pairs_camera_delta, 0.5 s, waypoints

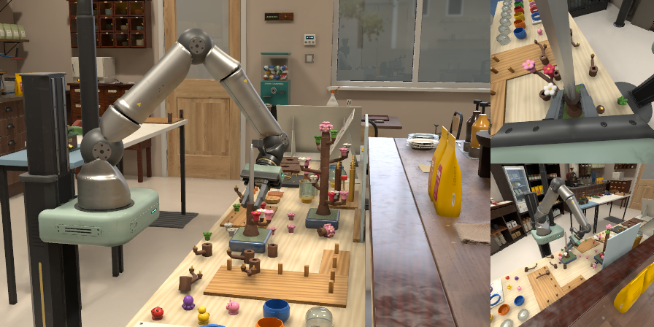R 16 109 1534, -34 77 -54, -90 -8 44, 27. Camera 526, 0 -98 -19

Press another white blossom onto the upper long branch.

position x=+0 y=+0 z=+1 rotation rx=+0.0 ry=+0.0 rz=-0.1 grip=+12
